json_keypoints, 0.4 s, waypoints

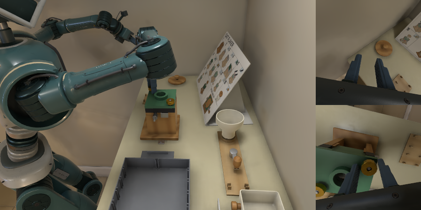R 449 -87 165, 0 2 -100, 23 97 2, 39. L 576 264 236, 72 2 -70, 3 -100 0, 29. Base. Camera 34 -861 618, 42 74 -52, 85 -53 -8
{"right": {"points": [449.3, -89.2, 284.7, 442.1, -115.4, 164.2, 455.8, -58.2, 165.2]}, "left": {"points": [490.0, 261.3, 319.8, 576.7, 239.1, 236.2, 575.4, 287.9, 236.1]}, "base": [0.0, 0.0, 0.000]}

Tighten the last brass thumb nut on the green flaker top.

{"right": {"points": [449.3, -89.2, 284.8, 466.5, -111.0, 164.5, 431.8, -63.5, 165.2]}, "left": {"points": [489.9, 261.4, 319.8, 576.7, 239.2, 236.3, 575.4, 288.0, 236.2]}}
